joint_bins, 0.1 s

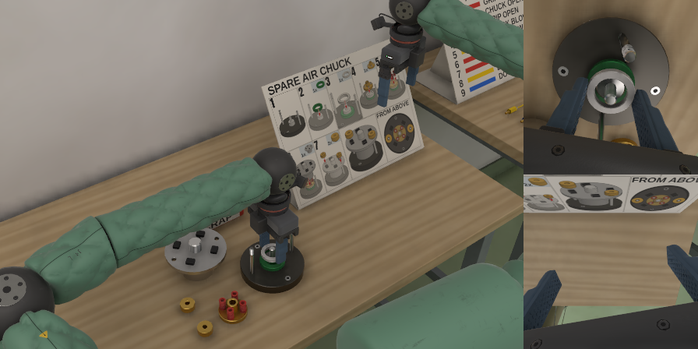R joints 18 110 1 103 113 -104 13, 531 -680 245, 0 0 -100, 0 -100 0, 110. L joints 106 5 -89 107 105 -87 -2, 534 -253 60, 0 0 -100, -97 23 0, 47. Torso joints 447. Camera -40 418 986, 52 -57 -64, -75 -67 -1

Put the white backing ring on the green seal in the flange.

128 128 128 128 128 128 128 255 128 128 128 128 128 128 128 102 128
